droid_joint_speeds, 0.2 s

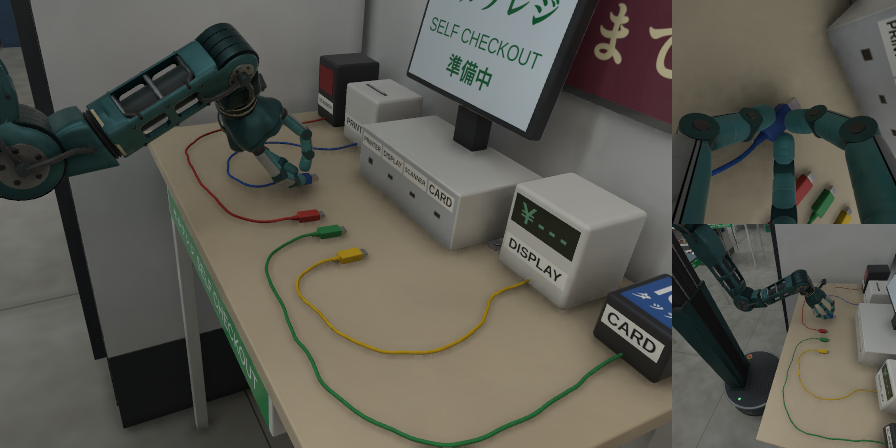R joints 5 9 107 31 -93 64, 550 -2 37, 62 -15 -77, 16 -93 32, 13, tips 0 -17 152, 9 5 149, -15 9 152. Torso joints 702. Base. Camera 97 -677 426, 53 67 -51, 80 -60 5

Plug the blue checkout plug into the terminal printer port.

[0.00, 0.00, 0.00, 0.00, 0.00, 0.00, 1.00, 0.000, 0.009, 0.000, -0.010, -0.006, -0.005, 0.007, -0.005, -0.004, 0.000, 0.000, 0.000, 0.00]
